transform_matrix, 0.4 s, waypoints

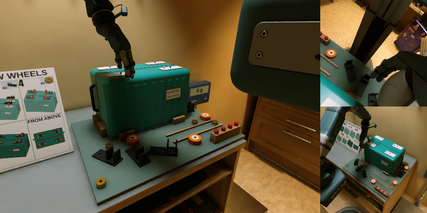R 559 52 274, 15 -19 -97, -98 13 -18, 67, tips 15 6 124, 21 85 125, 4 90 126. Base. Camera 57 334 399, 69 -60 -41, -65 -76 1
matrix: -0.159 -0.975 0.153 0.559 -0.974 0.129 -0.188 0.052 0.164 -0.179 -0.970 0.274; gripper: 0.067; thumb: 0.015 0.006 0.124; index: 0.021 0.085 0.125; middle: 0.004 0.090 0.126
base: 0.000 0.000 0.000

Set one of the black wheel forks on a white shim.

matrix: -0.127 -0.913 0.387 0.478 -0.988 0.081 -0.133 0.070 0.090 -0.399 -0.912 0.215; gripper: 0.032; thumb: 0.015 0.023 0.125; index: 0.021 0.066 0.125; middle: 0.004 0.070 0.126
